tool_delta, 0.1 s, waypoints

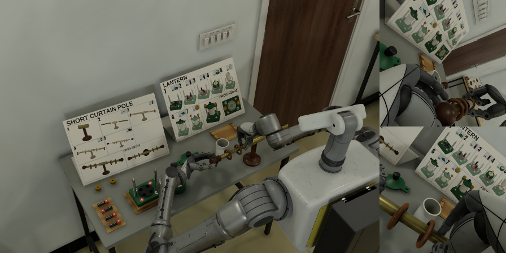R 253 1306 1277, 0 100 0, -54 0 84, 4, tips 16 36 134, 18 64 135, 7 49 68, -11 46 60. L 113 1313 1191, 99 -10 11, 8 -29 -96, 45, tips 14 -20 134, 26 -82 135, 6 -81 136, -11 -44 71. Base. Camera 1441, 1 68 73, 100 -1 0

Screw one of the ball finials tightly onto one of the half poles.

R499500500500500501496t506533486i505469485m500500501r500500500 L497499499497536428499t500500500m500500500r500500499 B500500500
